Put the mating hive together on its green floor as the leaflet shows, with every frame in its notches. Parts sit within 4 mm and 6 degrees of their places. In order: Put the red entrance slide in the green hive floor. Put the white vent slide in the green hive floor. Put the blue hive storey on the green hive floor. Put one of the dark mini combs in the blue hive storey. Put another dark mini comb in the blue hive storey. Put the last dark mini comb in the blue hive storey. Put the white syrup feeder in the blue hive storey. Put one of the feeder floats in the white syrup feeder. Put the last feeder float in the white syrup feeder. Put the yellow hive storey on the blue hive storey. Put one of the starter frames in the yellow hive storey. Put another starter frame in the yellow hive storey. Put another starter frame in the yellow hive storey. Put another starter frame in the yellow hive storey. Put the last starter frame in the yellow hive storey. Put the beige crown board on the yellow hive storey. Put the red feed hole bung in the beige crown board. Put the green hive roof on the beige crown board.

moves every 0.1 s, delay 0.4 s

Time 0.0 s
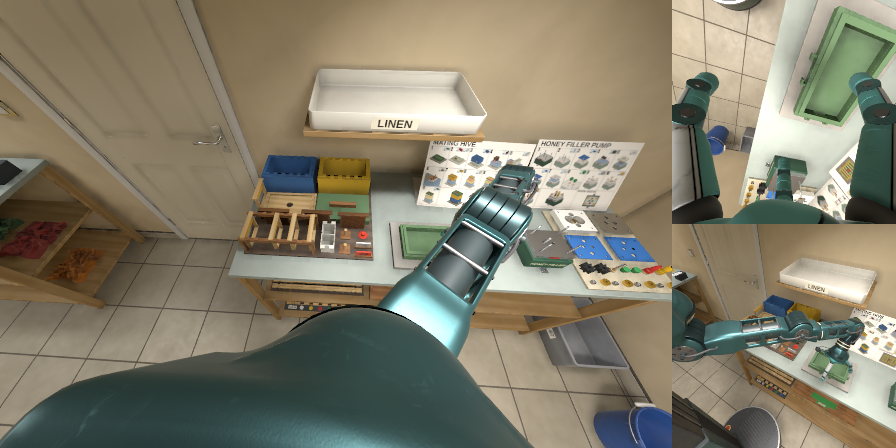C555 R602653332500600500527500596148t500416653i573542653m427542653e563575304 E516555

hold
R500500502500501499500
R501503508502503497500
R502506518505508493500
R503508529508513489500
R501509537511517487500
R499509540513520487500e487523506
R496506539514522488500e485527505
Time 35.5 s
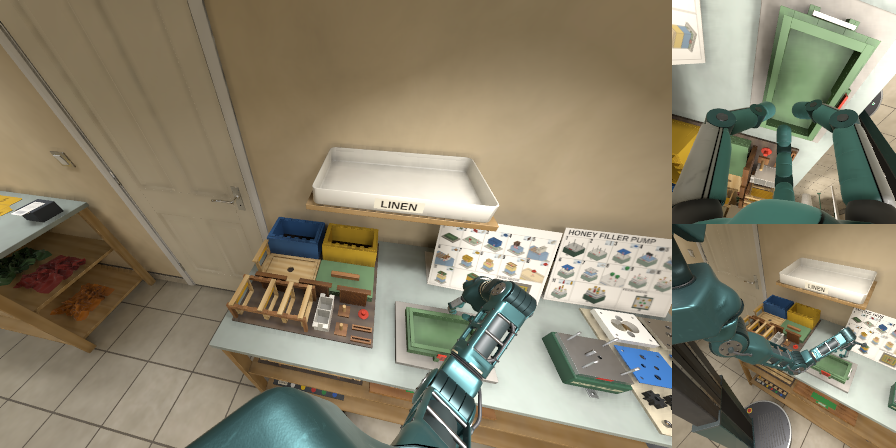C542 R598671337490599511459506409023t500480652i517510652m483510652e551634271 E555542

hold
hold
hold
B500500499
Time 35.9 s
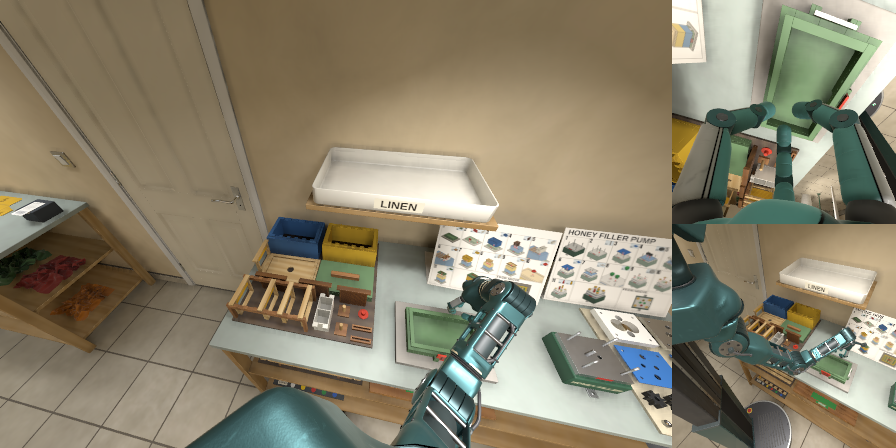C542 R598671337490599512459507409023t500480652i517510652m483510652e551635271 E555542

B500500493
B500500483
B500500470
R501500499 B500500459
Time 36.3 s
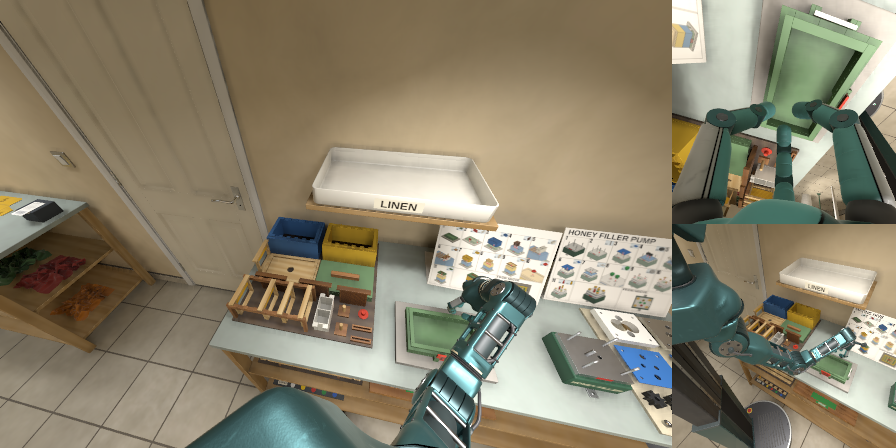C542 R598671337490599512459507409023t500480652i517510652m483510652e551635271 E555542

B500500449
R502500499 B500500440
R501499499 B500500432
B500500427
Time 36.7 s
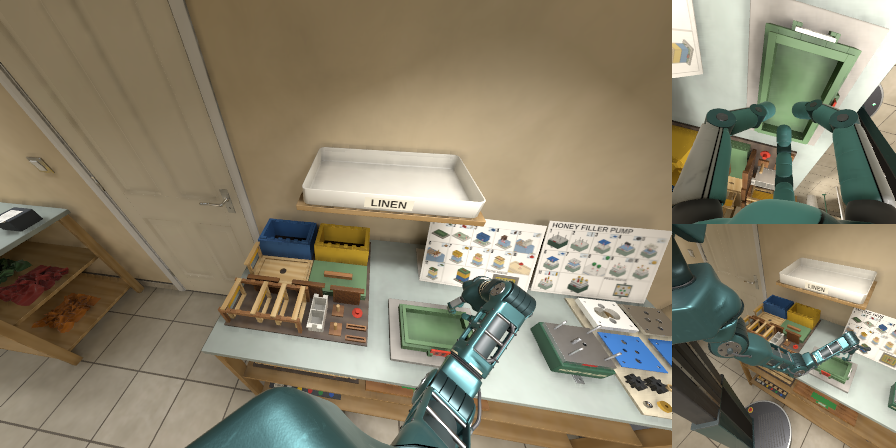C542 R599671337490599512459507409023t500480652i517510652m483510652e550635272 E555542

R500500499 B500500423
B501500421
B501500419
B500500421
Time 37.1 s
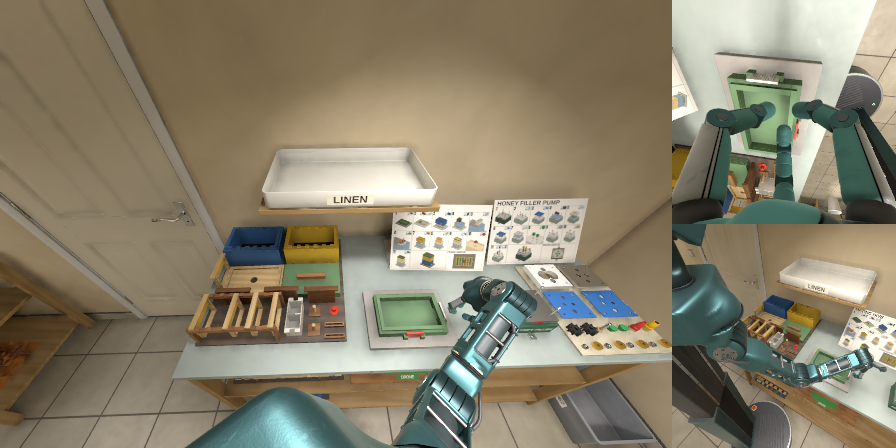C542 R599671337490599512459507409023t500480652i517510652m483510652e549634273 E555542

B500500424
B500500429
B501500436
B500500445
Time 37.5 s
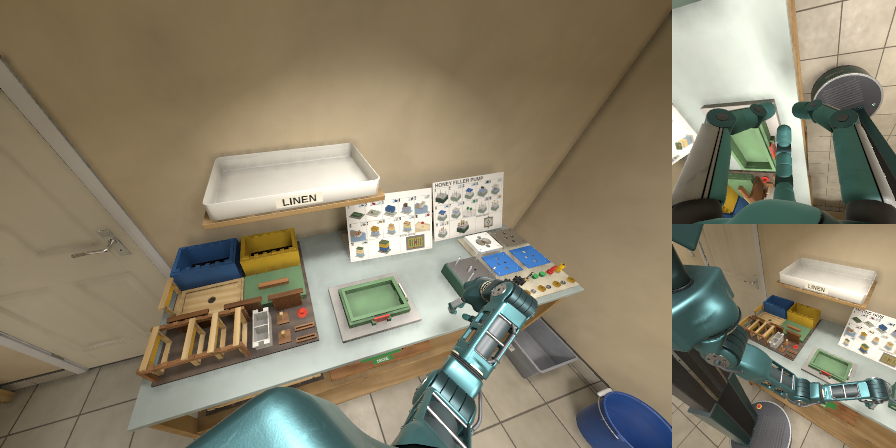C542 R599671336490599512459507409023t500480652i517510652m483510652e549635273 E555542

B500500454
R499500501 B500500464
B501500476
B501500488
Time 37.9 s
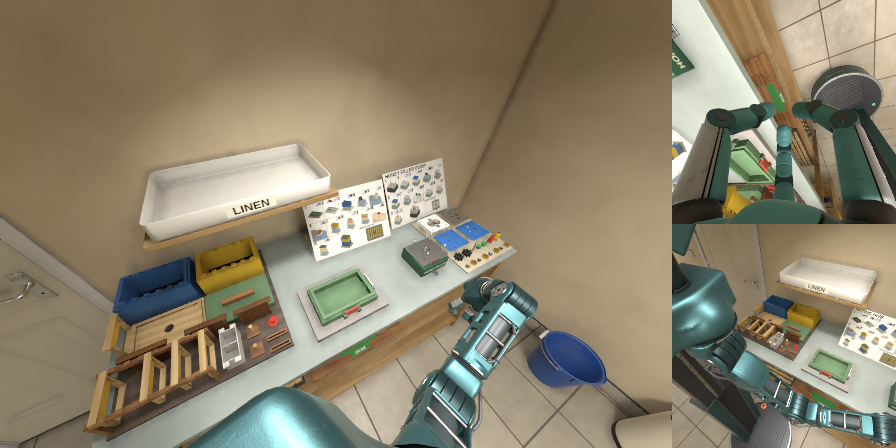C542 R599671337490599512459507409023t500480652i517510652m483510652e550635273 E555542

R499500502 B498500497
B491500500
B483500501
B474500501
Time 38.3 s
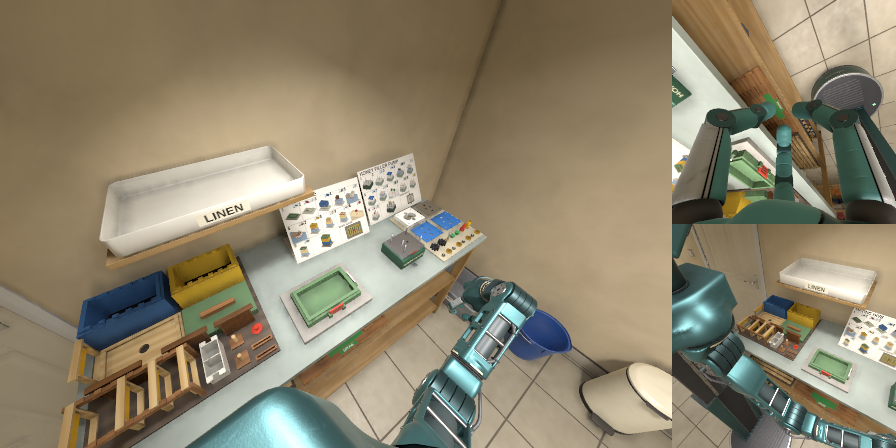C542 R599671337490599512459507409023t500480652i517510652m483510652e550635272 E555542

R497497497 B466500502
B458500502
B451500502
B445500502
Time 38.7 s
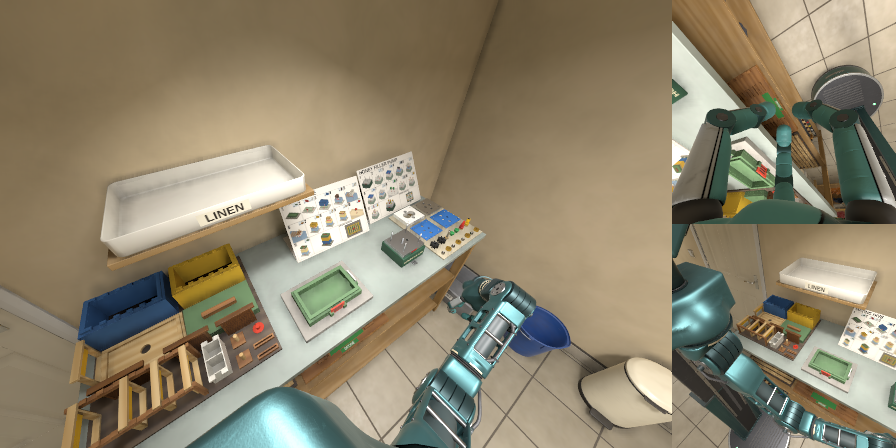C542 R598671337489599512459506409023t500480652i517510652m483510652e551634271 E555542

B440500502
B436500501
B432500500
B429500500
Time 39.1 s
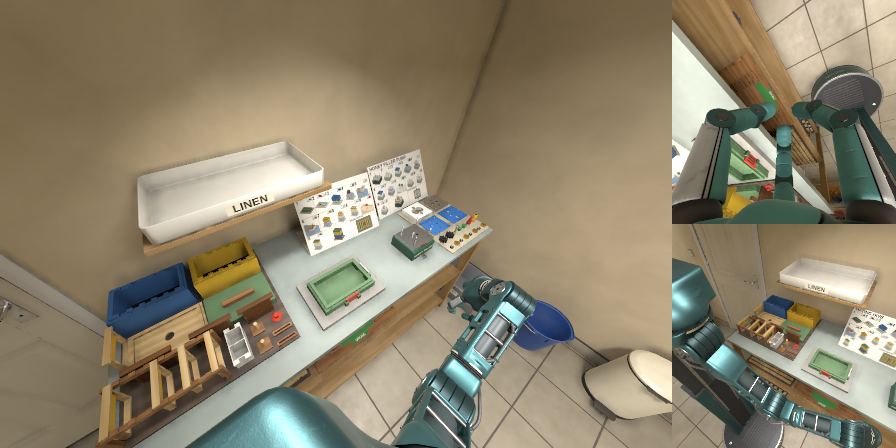C542 R598671337490599512459506409023t500480652i517510652m483510652e553635273 E555542

B428500500
B428500500
B429500500
B430500500
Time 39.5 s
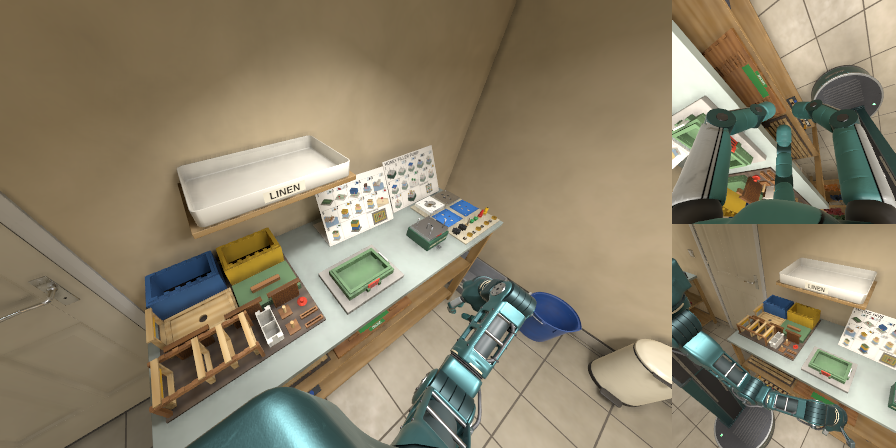C542 R598671337490599512459507409023t500480652i517510652m483510652e553635273 E555542

B434500500
B438500500
B443500500
B448500500
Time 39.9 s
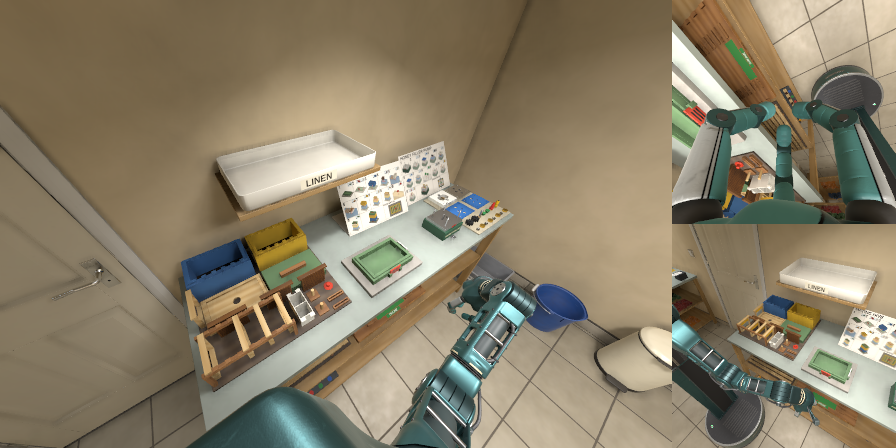C542 R599671337490599512459507409023t500480652i517510652m483510652e554635274 E555542

B455500500
B462500500
B471500500
B479500500
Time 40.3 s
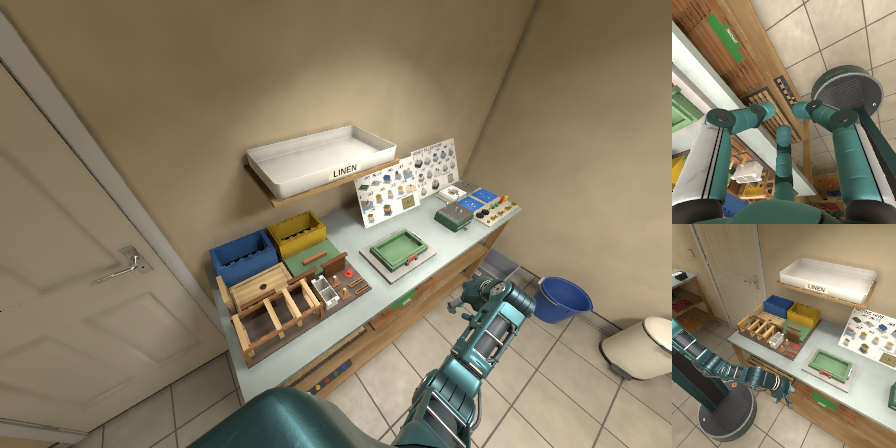C542 R599671337490599512459507409023t500480652i517510652m483510652e553635273 E555542

B487500499
hold
hold
hold
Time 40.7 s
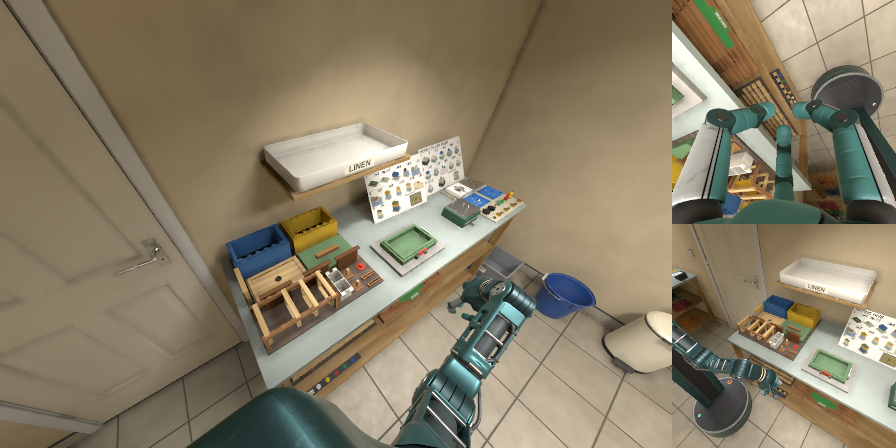C542 R599670337490599512459507409023t500480652i517510652m483510652e552635273 E555542

hold
hold
hold
hold
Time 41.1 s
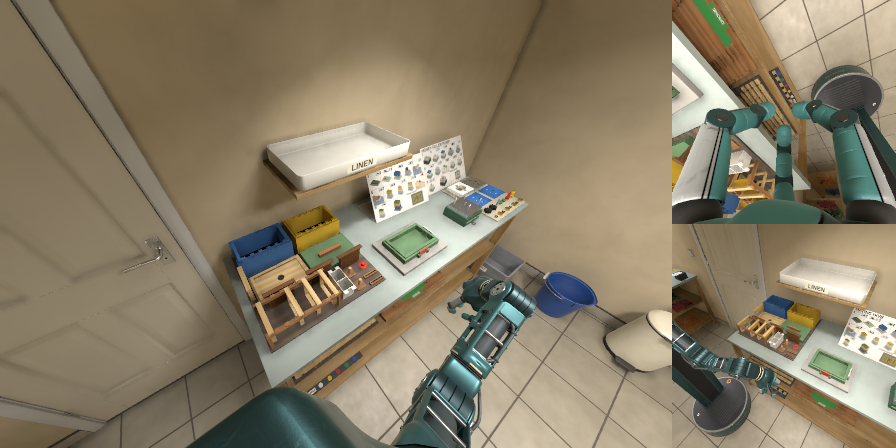C542 R598671337490599512459507409023t500480652i517510652m483510652e551635271 E555542

hold
hold
hold
R500503500e500503500
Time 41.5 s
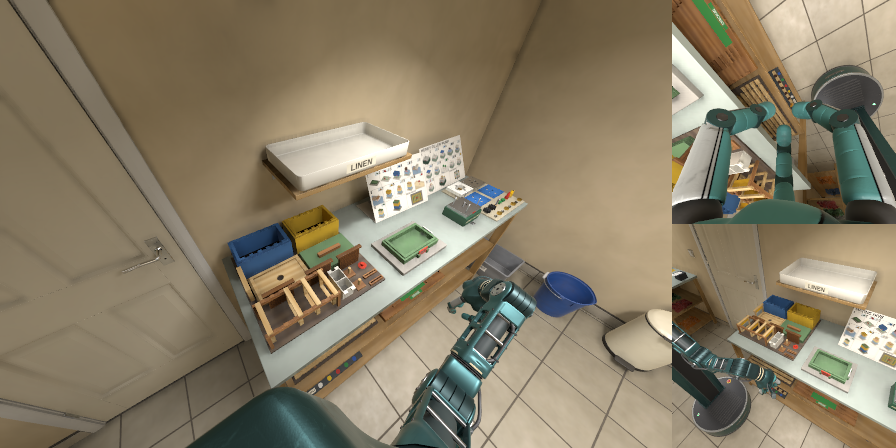C542 R599671337490599512459507409023t500480652i517510652m483510652e551635272 E555542

R500507500e500508500
R500512500e500513500
R500517500e500517500
R500522500e499520500
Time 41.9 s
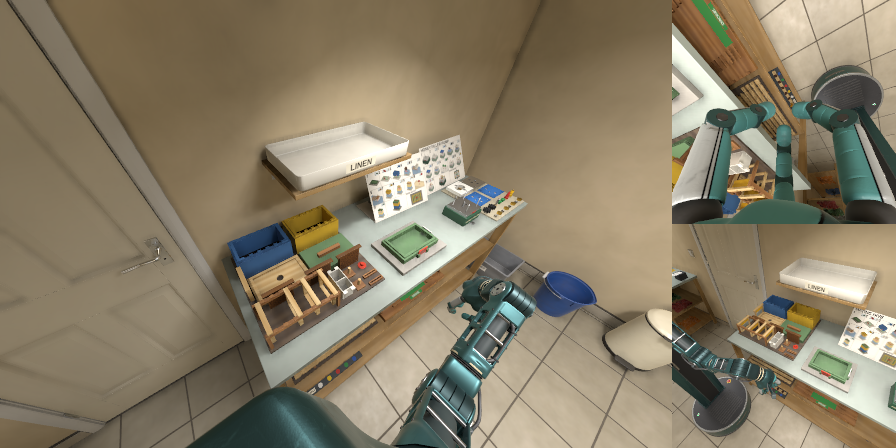C542 R598671337490599512459507409023t500480652i517510652m483510652e550634271 E555542

R500525500e499522499
R500525500e499522499
R500523500e500521500
R500520500e500521500
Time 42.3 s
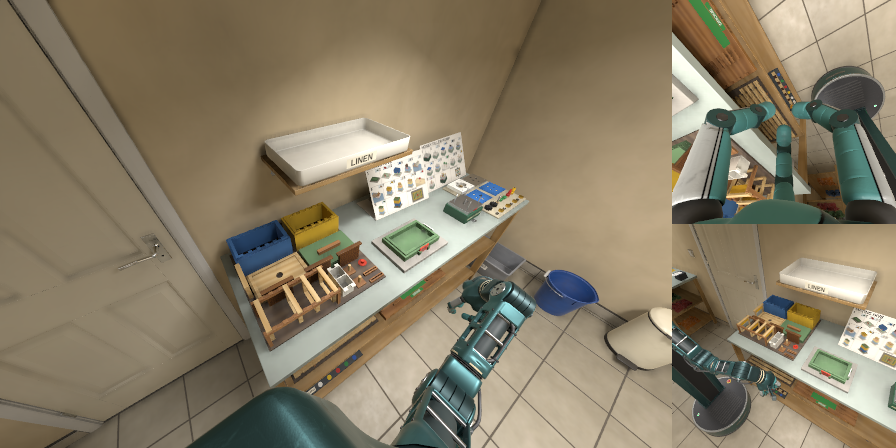C542 R598671337490599512459507409023t500480652i517510652m483510652e551634271 E555542

R500520500e500522500
R500522500e500522500
R500522500e500522500
R500522500e500522500
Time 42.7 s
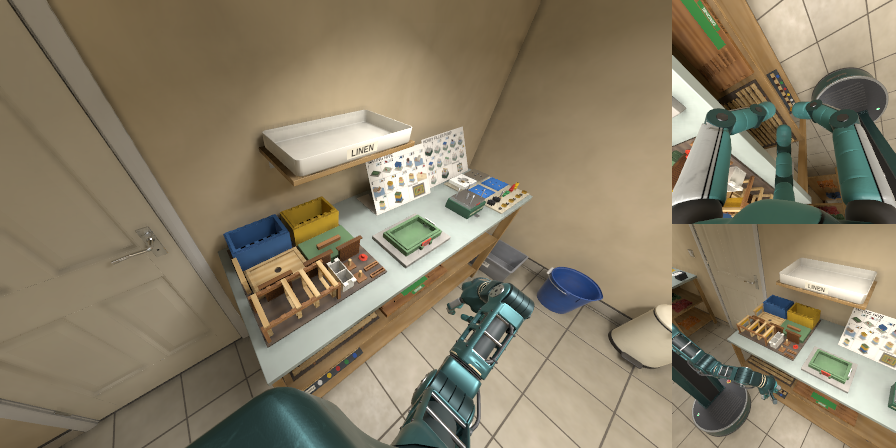C542 R599673337490599512459507409023t500480652i517510652m483510652e550634271 E555542

R500522500e500522500
R500522500e500522500
R500521500e500522500
R500521500e500522500
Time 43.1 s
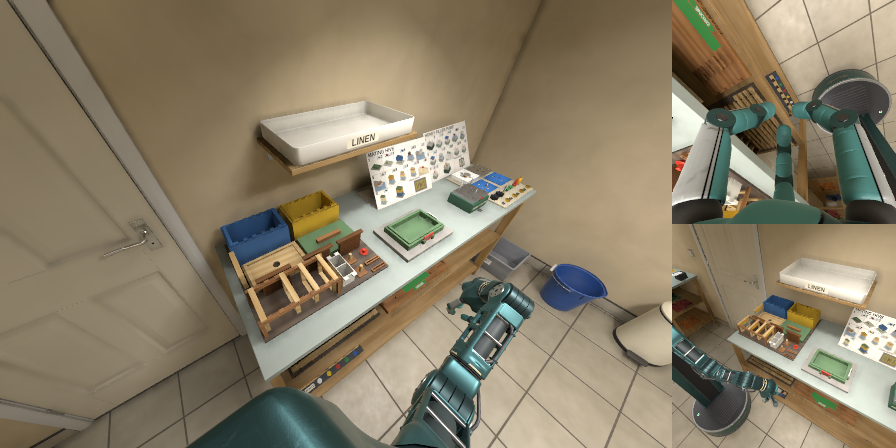C542 R598673337490599512459507409023t500480652i517510652m483510652e550634271 E555542

R500521500e500522500
R500522500e500522500
R500522500e500522500
R500522500e500522500
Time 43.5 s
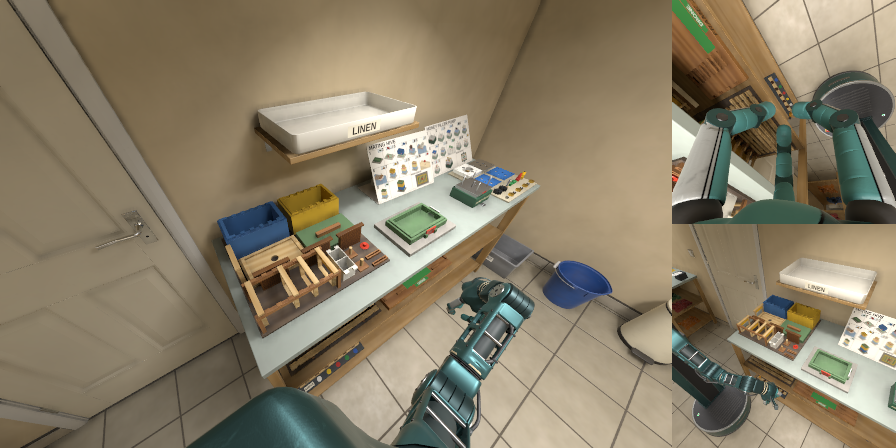C542 R599672337490599512459507409023t500480652i517510652m483510652e550634271 E555542

R500521500e500522500
R500522499e500522500
R500521500e500522500
R500521500e500522500
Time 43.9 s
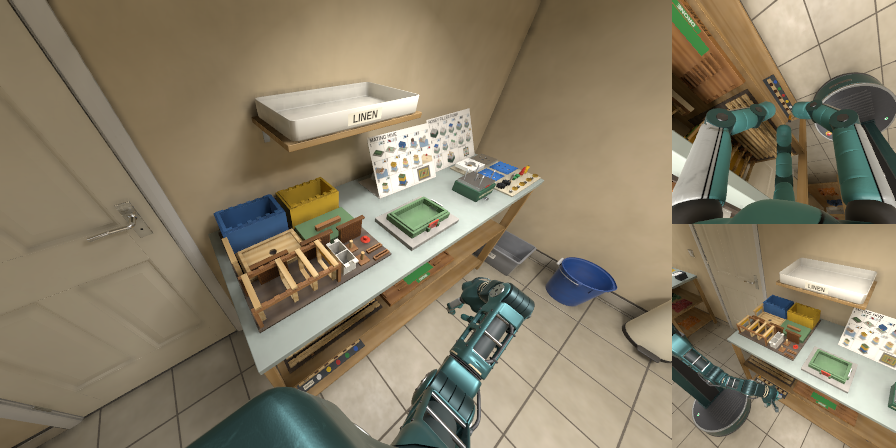C542 R599672337490599512459507409023t500480652i517510652m483510652e550634271 E555542

R500521500e500522500
R500519500e500522500
R500515500e501520501
R500510500e501514501
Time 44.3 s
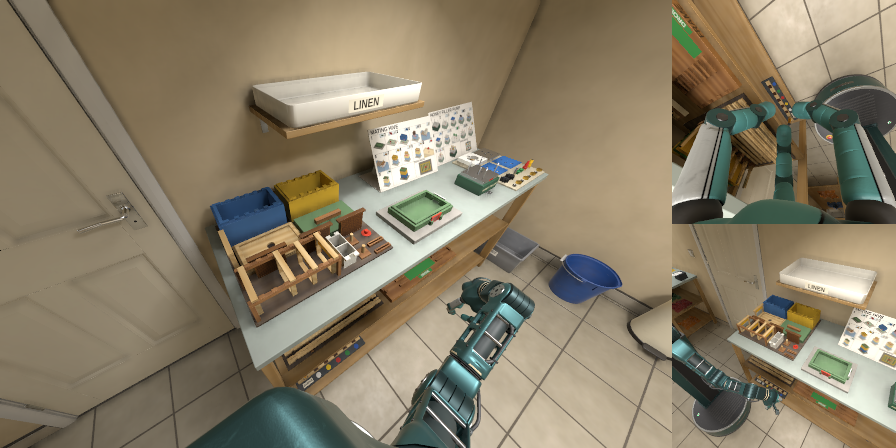C542 R599672337490599512459507409023t500480652i517510652m483510652e550634271 E555542

R500505500
hold
hold
hold
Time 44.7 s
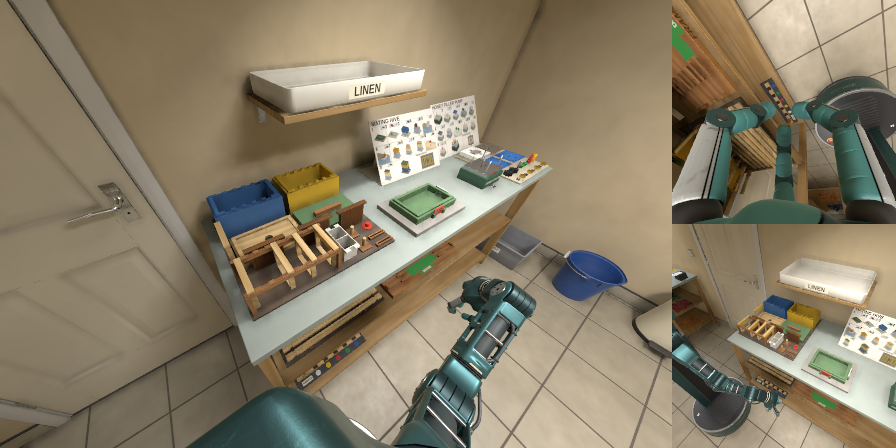C542 R598671337490599512459507409023t500480652i517510652m483510652e551634271 E555542

R498500500t500499500i501501500m499501500
R491495503501498500500t500494500i506503500m494503500
R481488508502495500500t500488500i511506500m489506500
R470480513504492499500t500485500i513508500m487507500
R462475516505490499500
